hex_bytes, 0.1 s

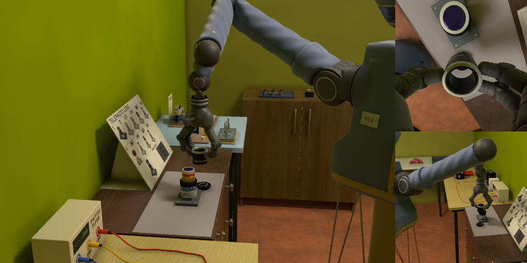R 2 535 1489, 0 100 1, -77 -1 64, 46, tips 0 -35 160, 15 33 161, -15 34 162. Base. Camera 670, 0 29 96, 100 1 0

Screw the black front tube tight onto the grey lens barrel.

8C77EA7CB7FD80671DCC2800800800800800800800800800800800800
